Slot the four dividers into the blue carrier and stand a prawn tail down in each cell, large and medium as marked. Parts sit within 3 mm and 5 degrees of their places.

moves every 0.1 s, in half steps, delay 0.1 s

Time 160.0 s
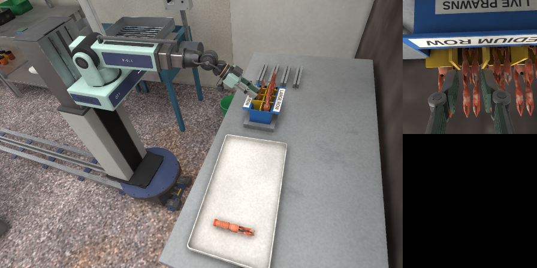C547 R531666453575559470538500593027e464630474

R470478425552540494500
R482484399564552496500
R486488385568558497503
R485488379568560501500
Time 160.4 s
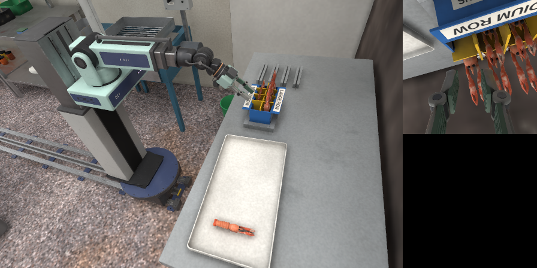C547 R525662442571565472554476580027e461624466

R484490377565562505500
R484490377564564510500
R483492378560568515500
R483492378557570519500
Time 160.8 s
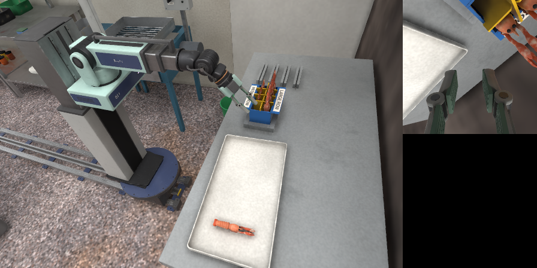C547 R523660422559577476578453542030e467617446

R482498378552572521500
R482500378550574523500
R483506378547574526500
R483510380542576529500
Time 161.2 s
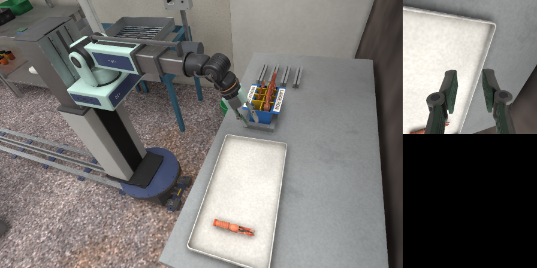C547 R521659401540590483590458491030e477610424

R483514380537578532503
R481516380532580534500
R482520378527580535500
R483524378522580538500
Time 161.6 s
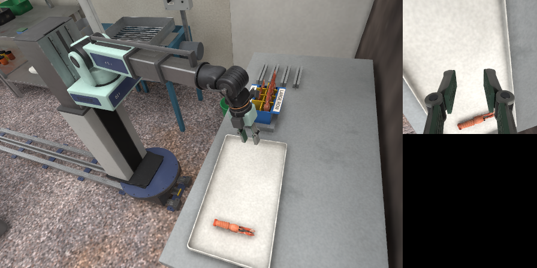C547 R519661381517598492581481445033e489607401

R482530376517580540500
R482536376513580541500
R481540372508580544500
R482542368502580544500
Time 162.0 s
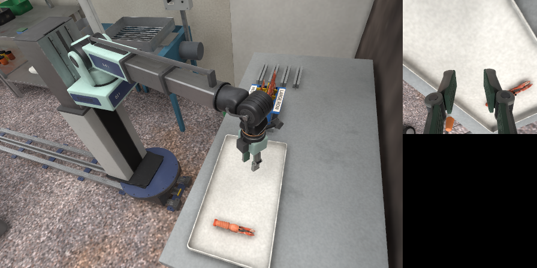C547 R516666360492600501548505413033e502610376

R482544363499578546500
R482548363493572544500
R481550367492566541503
R485556387489554536500
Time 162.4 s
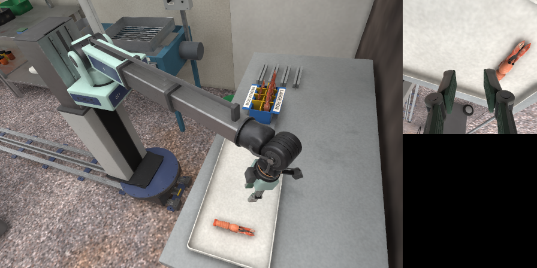C547 R514673337469595510503511401033e513619349

R487560409490544533500
R492556443493532525500
R494548469494522519500
R498530487495512511500
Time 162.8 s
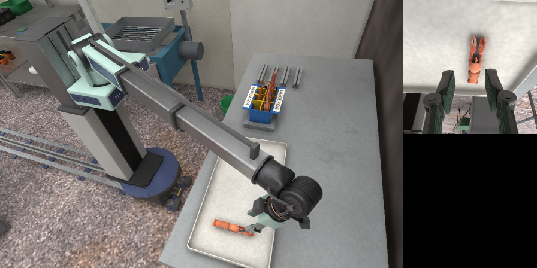C547 R512683321455588516473503404036e521632330

hold
hold
R500500500500500500500
hold
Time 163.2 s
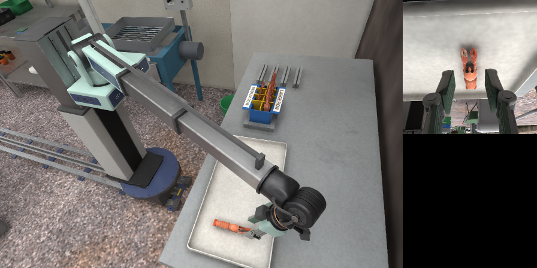C547 R512687319451586516468500405036e522636328

hold
R500514500
R500528500
R500544500
R500546500
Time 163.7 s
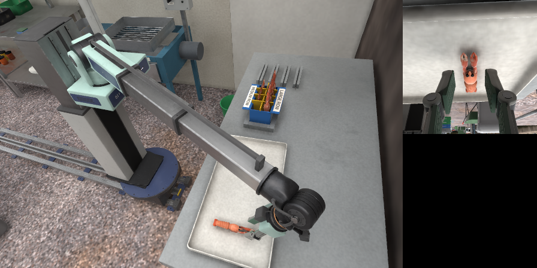C547 R512690319451586517468500405036e522638328

R499536502
hold
R500508500
hold
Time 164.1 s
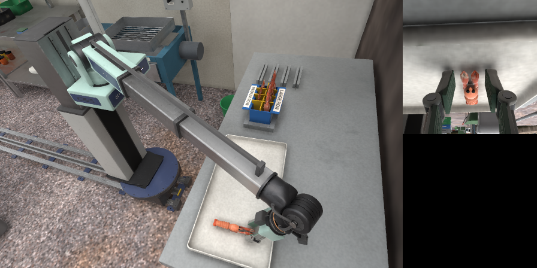C547 R512695319451586517468500405036e522644328

R500500500500500500482
R500500500
hold
hold
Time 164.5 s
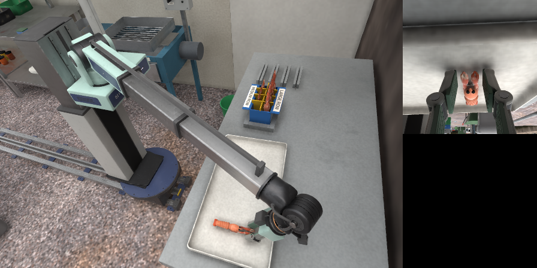C547 R512695319451586517468500405022e522644328

hold
hold
R500500500500500500496
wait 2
R500482500
R501462504501500498500
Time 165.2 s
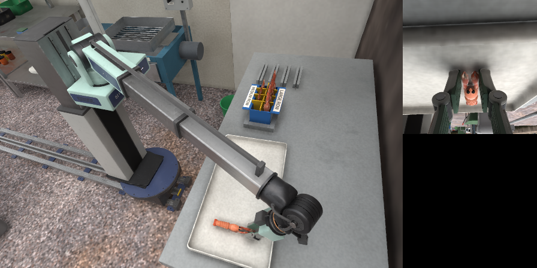C547 R512695319451586517468500405021e522644328

R505436524497500495500
R509420548495500488500
R514408579491502481500
R518400601487502473500
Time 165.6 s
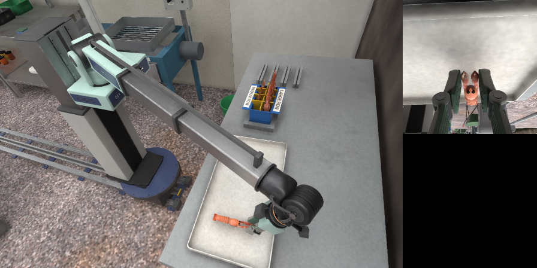C547 R512687322454587516468500405021e521635331

R520400616485504466500
R521400621482506463500
R521400621481508459500
R523400621479510456500
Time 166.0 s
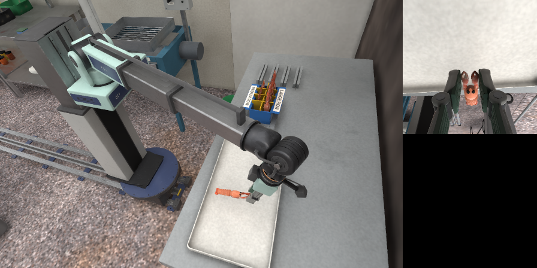C547 R515670340470595509466498406021e514616352

R522404623479510452500
R526408626479510450500
R524414630480512446500
R527422635479512444500
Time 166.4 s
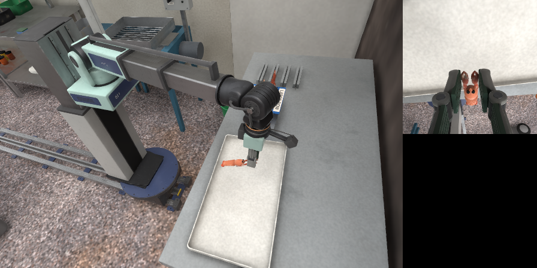C547 R518653361497600498460497409021e501599378

R526430639479512442500
R526438645480512440500
R528450648481510438500
R528460652481508438500
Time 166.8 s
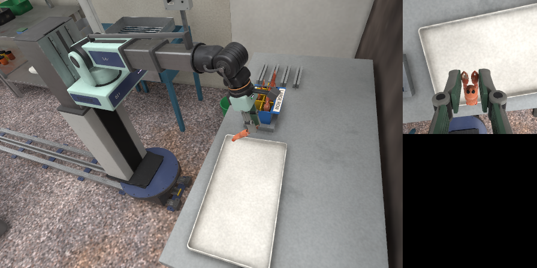C547 R522641384529595486453502412021e486592407

R528474654480504440500
R527484656479500444500
R527492656476494453500
R526496653474490461500
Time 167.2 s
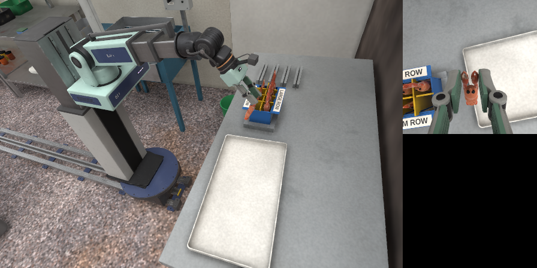C547 R526636410559577475451509413021e471596436

R524504640473486471500
R520512623473484478500
R514522587478486483500
R508528557483490487500
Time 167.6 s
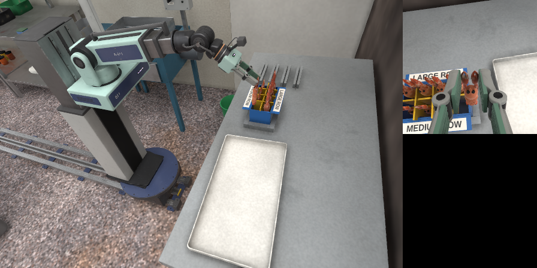C547 R530636435575559469459505409021e464605460

R505522526490494493500
hold
R501504502
R500502500500500500500
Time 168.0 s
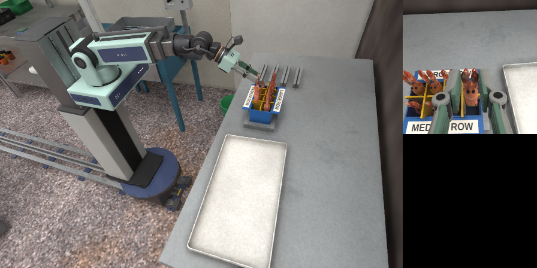C547 R531639442579552468463500407021e461612467

hold
hold
R500516500
R500534500500502500500
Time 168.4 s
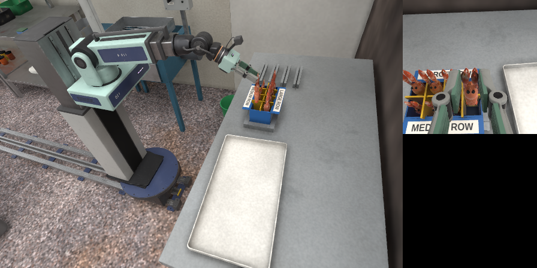C547 R531640442579552468463500407021e461612467

R500562500
R500582500
R498598499
R498602499
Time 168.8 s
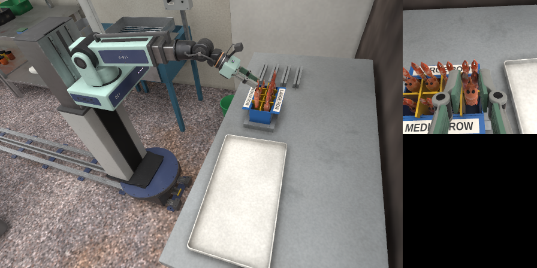C547 R531648442579552468462500407021e461619467

R498590499
R499574502
R499554502
R499540502
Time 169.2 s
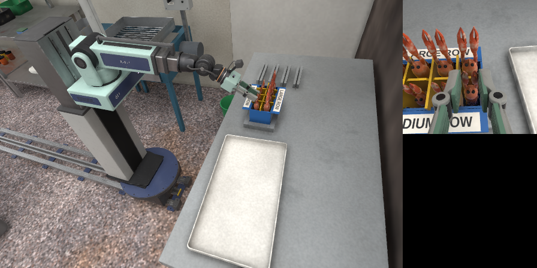C547 R531664442579552468462500407021e461631467

R500524500
hold
hold
hold
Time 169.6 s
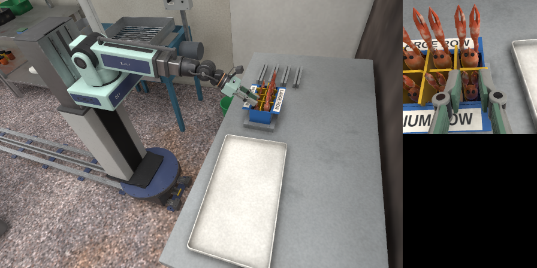C547 R531669442579552468462500407021e462635467

R500502500500500500510
R500502500500500500506
hold
R500500500
hold
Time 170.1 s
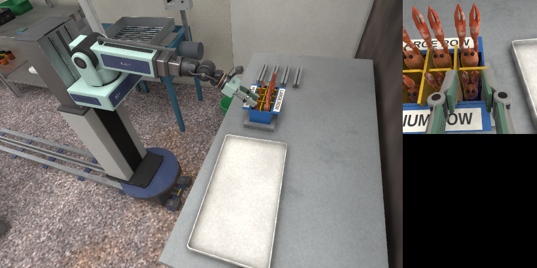C547 R531669442579552468462500407027e462636467

hold
hold
hold
R490492505
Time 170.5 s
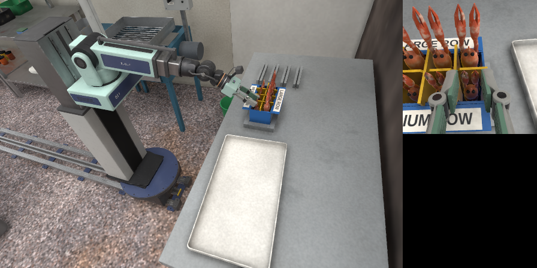C547 R530669442579552468462500407027e462636467

R476484510
R462468516
R455452520500500500511
R462428516
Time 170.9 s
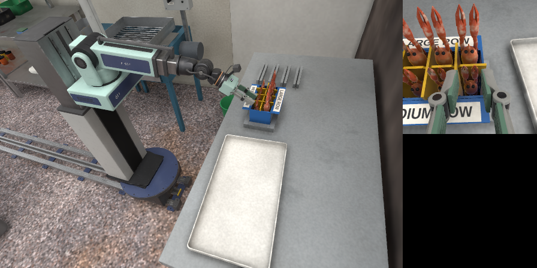C547 R527667443579552468462500407027e458634468

R476408512500500500518
R490400505
R498402501500500500504
R500420500
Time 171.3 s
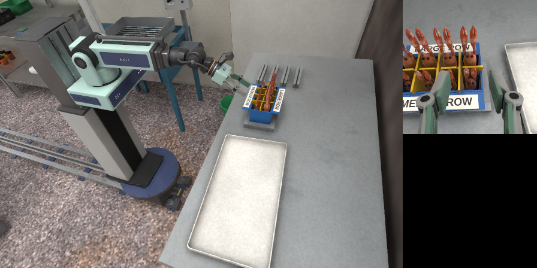C547 R522653445579552468462500407046e453622470

R500440500
R500466500
hold
hold
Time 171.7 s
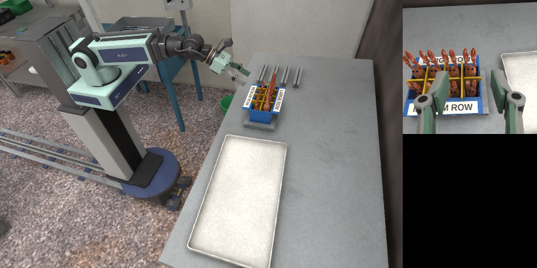C547 R522642445579552468462500407050e453613470

hold
hold
hold
hold
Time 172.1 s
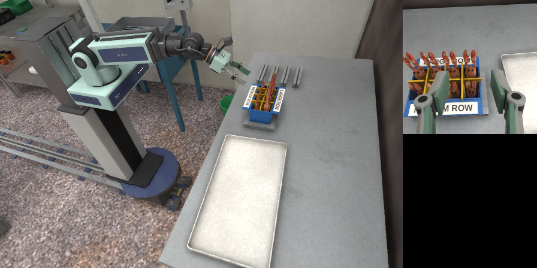C547 R522641445579552468462500407050e453613470

hold
hold
hold
hold
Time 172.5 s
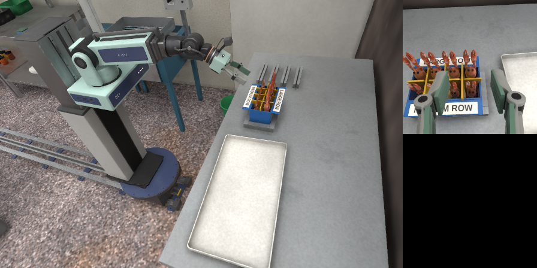C547 R522641445579552468462500407050e453613470

done
